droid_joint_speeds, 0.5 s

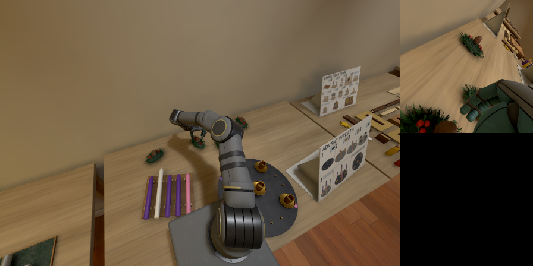R joints 25 68 48 70 98 -85 -50, 569 -81 81, 0 0 -100, -7 -100 0, 40, tips 12 12 104, 17 65 105, 4 65 105. Torso joints 595. Base. Head -22 48. Camera 13 129 766, 62 -25 -74, -37 -93 0

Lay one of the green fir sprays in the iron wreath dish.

[-0.02, 0.08, -0.05, -0.03, -0.03, 0.06, 0.04, 0.71, 0.000, 0.022, 0.001, -0.001, -0.020, 0.000, 0.000, -0.015, 0.000, 0.000, 0.000, 0.000, 0.000, 0.00, 0.00]
